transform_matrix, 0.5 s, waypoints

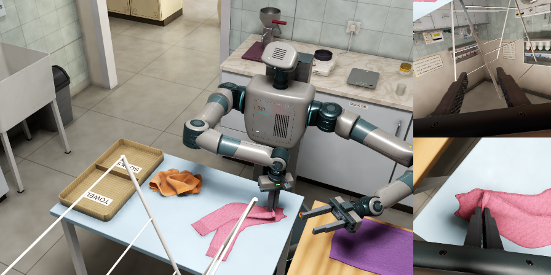R 498 116 844, 0 -1 -100, 53 -85 1, 4. L 687 285 1017, 70 -71 7, 71 70 0, 60. Base. Camera 1720 328 2092, -75 -31 -59, -38 92 0
right matrix: 0.847 0.532 -0.002 0.498 0.532 -0.847 -0.007 0.116 -0.005 0.005 -1.000 0.844; gripper: 0.004
left matrix: 0.050 0.713 0.699 0.687 -0.048 0.701 -0.712 0.285 -0.998 0.002 0.069 1.017; gripper: 0.060
base: 0.000 0.000 0.000

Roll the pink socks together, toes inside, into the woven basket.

right matrix: 0.847 0.531 0.003 0.492 0.531 -0.847 -0.002 0.125 0.001 0.003 -1.000 0.816; gripper: 0.034
left matrix: 0.082 0.757 0.648 0.685 -0.098 0.653 -0.751 0.283 -0.992 -0.001 0.128 1.017
